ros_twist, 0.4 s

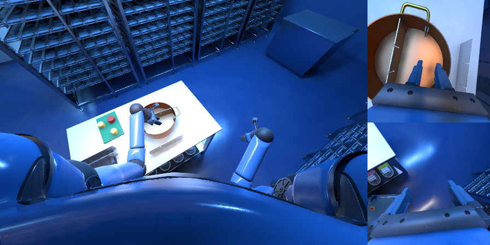R 424 -404 173, 37 -20 -91, 18 -94 29, 94. L 526 206 137, 21 -36 -91, -87 -49 -1, 33. Base. Camera 96 3 903, 49 3 -87, 5 -100 0

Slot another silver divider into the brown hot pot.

right_twist: {linear: {x: 0.000, y: 0.000, z: 0.000}, angular: {x: 0.00, y: 0.00, z: 0.00}}
right_gripper: {position: 0.094}
left_twist: {linear: {x: -0.216, y: -0.106, z: -0.008}, angular: {x: 0.00, y: 0.00, z: 0.09}}
left_gripper: {position: 0.042}
cmd_vel: {linear: {x: 0.000, y: 0.000}, angular: {z: 0.000}}
